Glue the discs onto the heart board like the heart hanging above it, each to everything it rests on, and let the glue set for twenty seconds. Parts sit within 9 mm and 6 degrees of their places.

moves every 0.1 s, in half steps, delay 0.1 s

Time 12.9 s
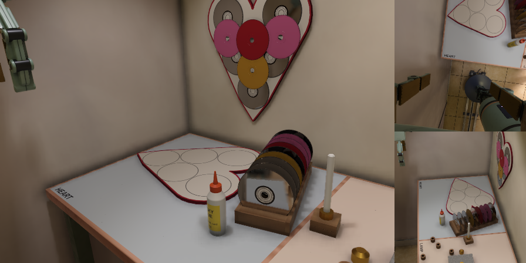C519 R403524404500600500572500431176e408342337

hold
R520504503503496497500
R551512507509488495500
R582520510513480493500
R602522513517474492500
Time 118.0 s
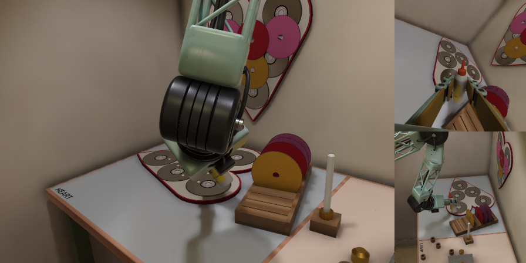C519 R502575412502555583585455527035e526414363

R491504439519502534500
R491508439519502534500
R493512438521502536500
R500516436521504536500
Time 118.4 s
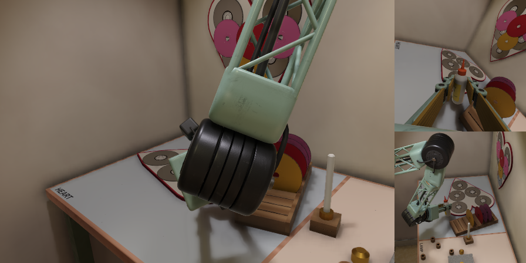C519 R500576399493544590594474520035e545428346

R507522438519504534500
R517526445518502533500
R523528455515502530500
R519530473510500519500
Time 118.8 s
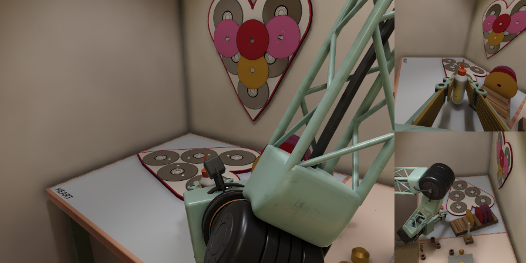C519 R502580388487529595599495515035e561447324

R509530489
R501524499499502501500
R500516500497502500540
hold
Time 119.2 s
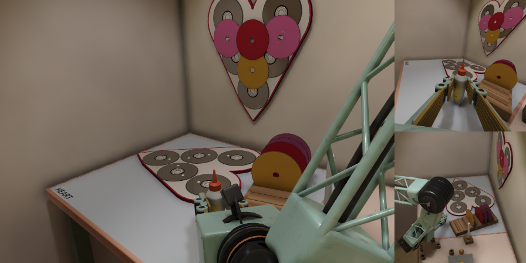C519 R504586385486525596599501515035e566458317

hold
R500500500
hold
hold
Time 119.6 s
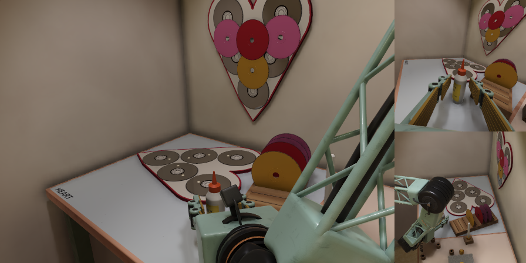C519 R504586385486526596599500515067e566458317

hold
hold
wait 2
R499474504494494497500
R498446510490486493500
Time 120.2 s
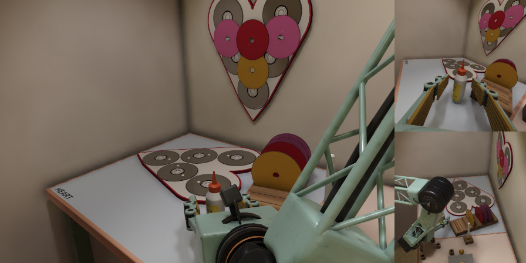C519 R504586385486526595599500515076e566458317

R494430514486482491500
R495430515486480491500
R495430515486480491500
R504434518485480490500
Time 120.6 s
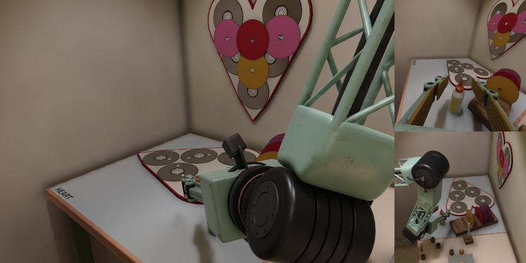C519 R503572388476536590596496527076e557433321

R511440520485480490500
R519444523485478490460
R534452523483474488460
R550464526480472488460
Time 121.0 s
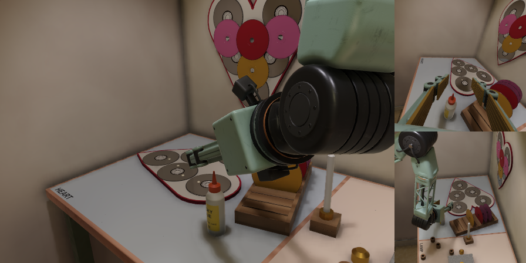C519 R506560392466547581591493542075e540404324

R565478527479474487460
R573490527480474485463
R573498527480474485500
R577504526479474484500
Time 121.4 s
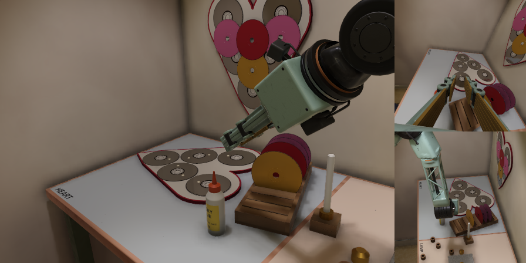C519 R519556397456562565579493561021e527391328

R579508524479474484500
R579512524481476483500
R577516523480476485500
R575518523479474484500
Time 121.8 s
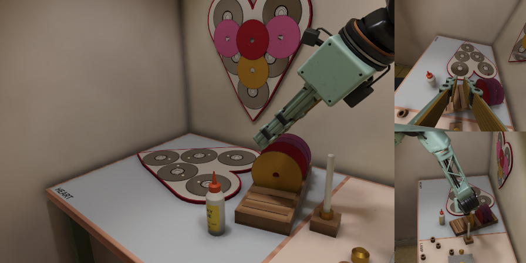C519 R536557402451574546565496576020e525391335

R575524523479474484500
R565526521482476484500
R549524516485480487500
R531520512490486490500
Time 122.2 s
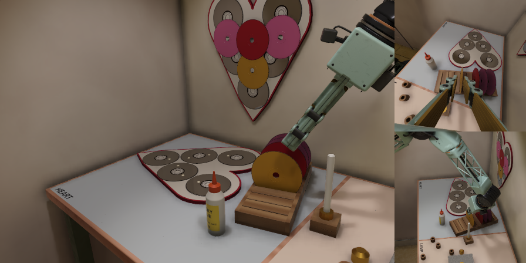C519 R551561406452584525549502587020e526399345

R511512506494494494500
R500506500
hold
R499502499501500499500
